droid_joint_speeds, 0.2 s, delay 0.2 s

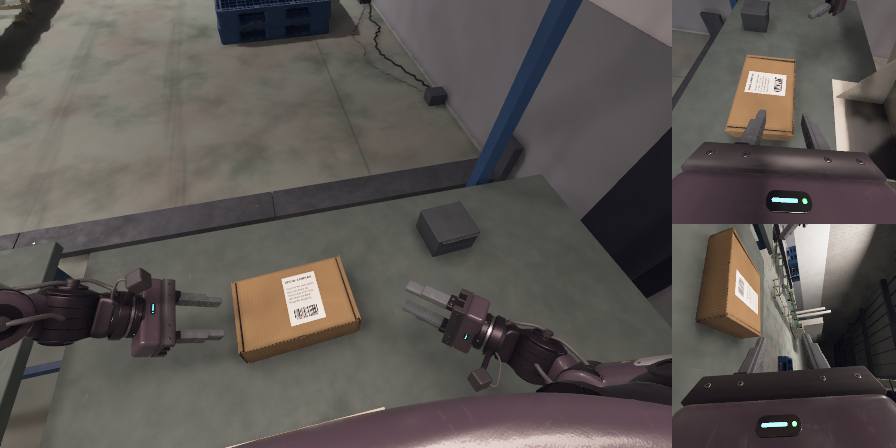R joints 18 83 -98 116 49 26 -35, 341 -209 202, 70 70 -13, 17 1 98, 50. L joints 40 75 -67 116 -41 18 38, 381 142 205, 5 -76 -65, -100 -6 0, 50. Torso joints 841. Base. Head -13 53. Camera 126 -17 764, 58 -13 -80, -22 -97 0

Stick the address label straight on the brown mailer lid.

[0.00, 0.00, 0.00, 0.00, 0.00, 0.00, -0.01, 0.54, 0.00, 0.01, 0.00, 0.00, 0.00, 0.01, -0.01, 0.54, 0.001, 0.000, 0.000, 0.00, 0.00, 0.00]
